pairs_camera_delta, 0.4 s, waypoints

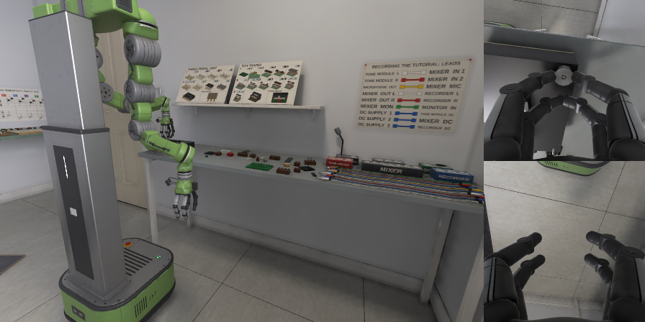R -238 215 959, -2 97 24, 23 -23 94, 60, tips 18 -38 147, 18 38 147, -18 38 147, -18 -38 147. L -544 -178 1660, 5 97 22, 36 -22 91, 18, tips 18 16 145, 18 -18 146, -18 -6 141, -18 4 141. Base. Camera 1107, 2 -97 -24

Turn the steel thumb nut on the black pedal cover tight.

R: position x=+0 y=+0 z=+0 rotation rx=+0.1 ry=+0.0 rz=+0.0 thumb thumb_x=+0 thumb_y=+0 thumb_z=+0 index index_x=+0 index_y=+0 index_z=+0 middle middle_x=+0 middle_y=+0 middle_z=+0 ring ring_x=+0 ring_y=+0 ring_z=+0 | L: position x=+0 y=-4 z=-1 rotation rx=+0.2 ry=+0.3 rz=+0.5 grip=-15 thumb thumb_x=+0 thumb_y=-28 thumb_z=-15 index index_x=+0 index_y=+41 index_z=-24 middle middle_x=+0 middle_y=+26 middle_z=-16 ring ring_x=+0 ring_y=-25 ring_z=-16 | base forward=+0 left=+0 turn_left=+0.0
